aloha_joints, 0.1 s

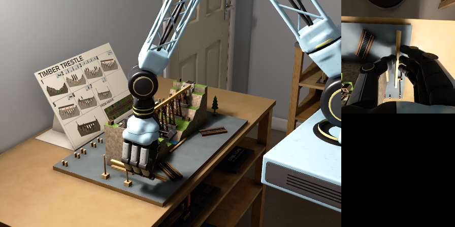R joints -14 33 14 123 -19 26 -53, 544 238 86, 1 0 -100, -11 99 0, 4, tips 0 -15 176, 30 12 178, 0 12 178, -30 11 178. Torso joints 582. Base. Camera -278 1166 834, 56 -72 -42, -79 -61 -1
[-0.247, 0.575, 0.252, 2.139, -0.324, 0.459, -0.933, 0.03, 0.000, -0.015, 0.176, 0.030, 0.012, 0.178, 0.000, 0.012, 0.178, -0.030, 0.011, 0.178, 0.582, 0.000, 0.000, 0.000]

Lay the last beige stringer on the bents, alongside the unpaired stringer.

[-0.215, 0.495, 0.282, 2.130, -0.265, 0.548, -0.993, 0.00, 0.000, -0.009, 0.173, 0.030, 0.009, 0.177, 0.000, 0.010, 0.177, -0.030, 0.008, 0.177, 0.582, 0.000, 0.000, 0.000]
